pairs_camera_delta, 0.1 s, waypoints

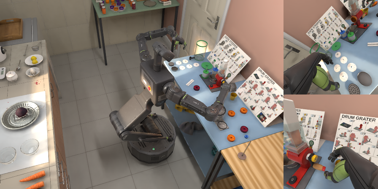R 744 -58 2080, -8 20 98, 95 -27 13, 38, tips 15 20 124, 23 74 125, 7 73 125, -10 40 66, -21 39 60. L 366 -448 2322, 0 69 73, -100 4 -5, 71, tips 15 -4 125, 23 -90 125, 6 -90 125, -10 -40 66, -21 -39 60. Base. Camera 1569, 0 -69 -72

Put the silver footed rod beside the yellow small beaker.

R: position x=+6 y=+23 z=-40 rotation rx=+7.0 ry=+1.7 rz=+3.3 grip=+1 thumb thumb_x=+0 thumb_y=+0 thumb_z=+0 index index_x=+1 index_y=+0 index_z=+0 middle middle_x=+0 middle_y=+0 middle_z=+0 ring ring_x=+0 ring_y=+0 ring_z=+0 little little_x=+0 little_y=+0 little_z=+0 | L: position x=+0 y=+0 z=-1 rotation rx=-0.5 ry=-0.1 rz=-0.1 grip=+1 thumb thumb_x=+0 thumb_y=+1 thumb_z=+0 index index_x=+0 index_y=-1 index_z=+0 middle middle_x=+0 middle_y=+0 middle_z=+0 ring ring_x=+0 ring_y=+0 ring_z=-1 little little_x=+0 little_y=+0 little_z=+0 | base forward=+0 left=+0 turn_left=+0.0
